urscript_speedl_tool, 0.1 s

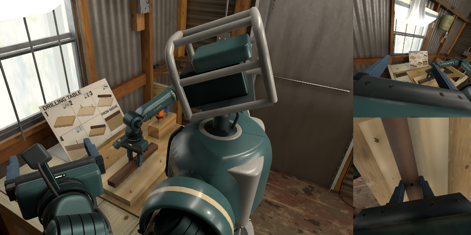R -157 734 879, -1 100 0, -87 -1 50, 37. L -212 297 372, -49 7 87, 87 1 49, 110. Base. Camera 1702, 1 50 87, 100 -3 0

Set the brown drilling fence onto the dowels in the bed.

speedl(in_tool([0.000, -0.019, 0.016, 0.00, 0.00, 0.00]), a=5) # right
rq_move(255) # right
speedl(in_tool([0.000, 0.000, 0.000, 0.00, 0.00, 0.00]), a=5) # left
rq_move(0) # left
set_base([0.000, 0.000, 0.00])
